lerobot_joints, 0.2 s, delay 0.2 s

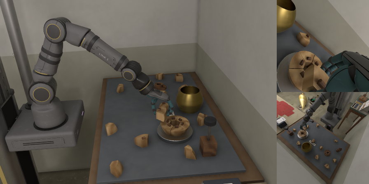R joints -7 18 -22 110 18 15 -14, 542 -91 122, 3 -2 -100, 97 -22 4, 38, tips 13 12 104, 18 63 105, 4 63 105. Torso joints 461. Base. Camera 427 -1000 694, 2 89 -46, 100 -5 -5
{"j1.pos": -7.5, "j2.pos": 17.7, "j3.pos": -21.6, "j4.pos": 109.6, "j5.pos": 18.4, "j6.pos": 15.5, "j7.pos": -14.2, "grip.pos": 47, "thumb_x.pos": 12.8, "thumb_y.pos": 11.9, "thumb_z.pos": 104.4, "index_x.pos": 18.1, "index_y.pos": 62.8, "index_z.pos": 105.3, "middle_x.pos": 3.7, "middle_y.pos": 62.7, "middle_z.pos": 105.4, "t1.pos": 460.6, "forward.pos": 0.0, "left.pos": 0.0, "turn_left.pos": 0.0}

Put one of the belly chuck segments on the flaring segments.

{"j1.pos": 16.2, "j2.pos": 25.4, "j3.pos": 1.8, "j4.pos": 96.7, "j5.pos": 33.1, "j6.pos": 24.8, "j7.pos": -49.1, "grip.pos": 29, "thumb_x.pos": 13.7, "thumb_y.pos": 23.9, "thumb_z.pos": 102.6, "index_x.pos": 17.8, "index_y.pos": 55.3, "index_z.pos": 104.1, "middle_x.pos": 3.7, "middle_y.pos": 58.4, "middle_z.pos": 104.5, "t1.pos": 460.6, "forward.pos": 0.0, "left.pos": 0.1, "turn_left.pos": 0.0}
